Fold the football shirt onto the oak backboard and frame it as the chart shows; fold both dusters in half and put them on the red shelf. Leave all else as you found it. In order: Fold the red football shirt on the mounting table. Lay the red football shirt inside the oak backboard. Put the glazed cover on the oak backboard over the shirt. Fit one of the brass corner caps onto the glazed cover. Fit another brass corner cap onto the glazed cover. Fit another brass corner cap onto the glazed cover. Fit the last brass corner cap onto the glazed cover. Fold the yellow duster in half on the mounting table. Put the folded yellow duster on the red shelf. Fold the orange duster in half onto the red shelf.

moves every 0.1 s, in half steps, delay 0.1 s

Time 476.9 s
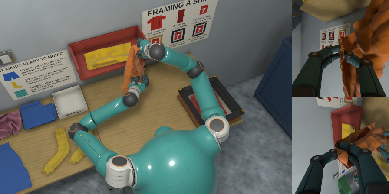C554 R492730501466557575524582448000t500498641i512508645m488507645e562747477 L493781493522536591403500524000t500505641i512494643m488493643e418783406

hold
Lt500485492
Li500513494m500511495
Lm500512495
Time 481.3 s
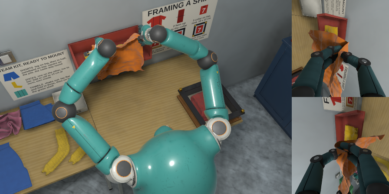C554 R494714505469564570527577442000t500498641i512508645m488507645e571721470 L443714482469565570472424558000t500503642i512496644m488496644e420716394

hold
L498500501
hold
hold
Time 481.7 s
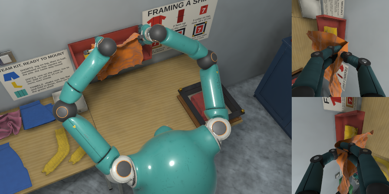C554 R494713505469564570527577442000t500498641i512508645m488506645e570721470 L442713482468564570473423559000t500503642i512496644m488496644e420716394

hold
hold
hold
hold
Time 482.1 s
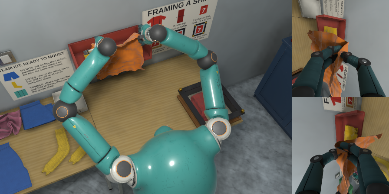C554 R494713505469564570527577442000t500498641i512508645m488506645e570721470 L442713482468564570473423558000t500503642i512496644m488496644e420716394

hold
hold
hold
hold
